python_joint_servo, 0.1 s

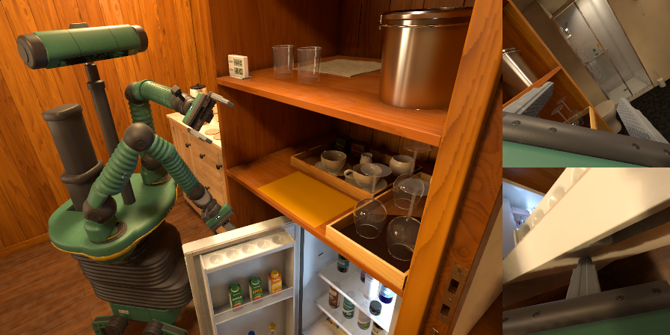R joints -15 31 18 127 67 -36 24, 522 -47 735, 66 -10 -74, -72 -37 -59, 0. L joints -17 -5 15 100 106 12 26, 519 -158 1261, 72 -69 -3, -48 -46 -75, 110. Torso joints 451. Camera 791 -959 1539, -20 87 -46, 98 19 -6
right.servo_j([-0.267, 0.547, 0.313, 2.225, 1.169, -0.621, 0.423])
right.gripper.move(0.000)
left.servo_j([-0.289, -0.085, 0.267, 1.744, 1.855, 0.216, 0.452])
left.gripper.move(0.110)
torso.move(0.451)

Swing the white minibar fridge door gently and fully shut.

right.servo_j([-0.208, 0.546, 0.302, 2.247, 1.047, -0.604, 0.497])
